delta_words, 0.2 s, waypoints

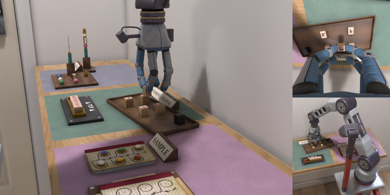R 14 223 809, 0 100 -1, -39 1 92, 16, tips 18 -15 146, 18 17 146, -18 21 147, -18 -21 147. Camera 288, 0 30 95, 100 1 0

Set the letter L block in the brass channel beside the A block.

R left 49 up 5 away 3 cw 24 close 15t500506498i500492498m500499500r500501500
